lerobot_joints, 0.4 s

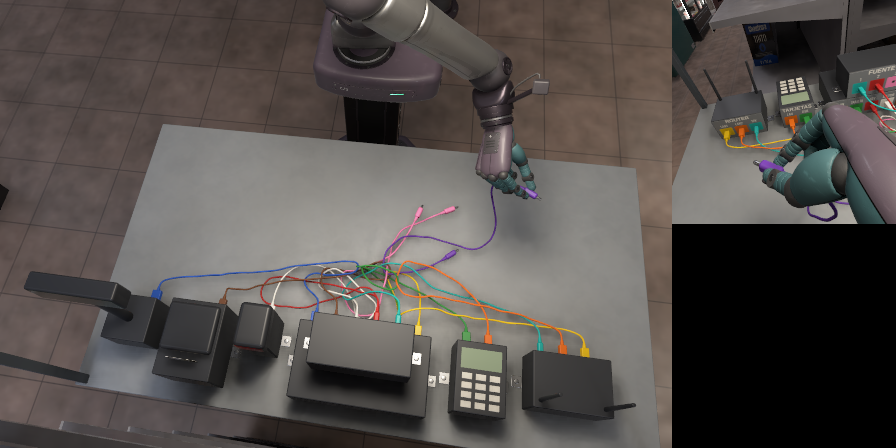R joints -6 41 63 130 58 -66 9, 371 361 1048, 27 66 -70, 93 -38 0, 0, tips 22 36 125, 16 55 126, 6 45 62, -10 43 56, -22 42 51. Torso joints 755. Base. Camera 872 137 1950, -38 -13 -91, -17 98 -7
{"j1.pos": -6.4, "j2.pos": 41.1, "j3.pos": 63.1, "j4.pos": 130.1, "j5.pos": 57.9, "j6.pos": -65.5, "j7.pos": 9.0, "grip.pos": 0, "thumb_x.pos": 21.5, "thumb_y.pos": 36.2, "thumb_z.pos": 124.7, "index_x.pos": 16.0, "index_y.pos": 55.3, "index_z.pos": 126.1, "middle_x.pos": 6.5, "middle_y.pos": 44.8, "middle_z.pos": 62.5, "ring_x.pos": -10.3, "ring_y.pos": 42.6, "ring_z.pos": 56.0, "little_x.pos": -21.9, "little_y.pos": 41.8, "little_z.pos": 50.9, "t1.pos": 755.0, "forward.pos": 0.0, "left.pos": 0.0, "turn_left.pos": 0.0}

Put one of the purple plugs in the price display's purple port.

{"j1.pos": 16.6, "j2.pos": 25.5, "j3.pos": 73.4, "j4.pos": 139.9, "j5.pos": 65.7, "j6.pos": -57.2, "j7.pos": 11.3, "grip.pos": 0, "thumb_x.pos": 16.1, "thumb_y.pos": 64.6, "thumb_z.pos": 112.2, "index_x.pos": 22.0, "index_y.pos": 25.8, "index_z.pos": 111.1, "middle_x.pos": 6.4, "middle_y.pos": 44.3, "middle_z.pos": 62.8, "ring_x.pos": -10.5, "ring_y.pos": 42.5, "ring_z.pos": 56.0, "little_x.pos": -21.3, "little_y.pos": 41.3, "little_z.pos": 51.3, "t1.pos": 755.8, "forward.pos": -0.1, "left.pos": 0.0, "turn_left.pos": 0.0}
